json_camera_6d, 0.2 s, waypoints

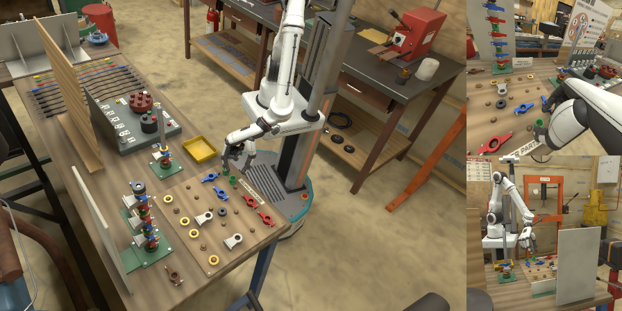R 10 53 1231, -12 92 37, -99 -15 4, 24, tips 22 35 176, 21 98 178, 9 62 106, -14 57 94, -31 56 84. Base. Camera 983, 8 -70 -71
{"arm": {"position": [0.010, 0.053, 1.231], "rotation": [-0.092, 0.366, -0.926, -0.988, -0.147, 0.040], "gripper": 0.024, "thumb": [0.022, 0.035, 0.176], "index": [0.021, 0.098, 0.178], "middle": [0.009, 0.062, 0.106], "ring": [-0.014, 0.057, 0.094], "little": [-0.031, 0.056, 0.084]}, "base": [0.000, 0.000, 0.000]}

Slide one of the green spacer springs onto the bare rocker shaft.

{"arm": {"position": [0.013, 0.057, 1.234], "rotation": [-0.093, 0.367, -0.926, -0.988, -0.148, 0.040], "gripper": 0.024, "thumb": [0.021, 0.034, 0.176], "index": [0.021, 0.098, 0.178], "middle": [0.009, 0.063, 0.105], "ring": [-0.014, 0.058, 0.094], "little": [-0.030, 0.056, 0.084]}, "base": [0.000, 0.000, 0.000]}
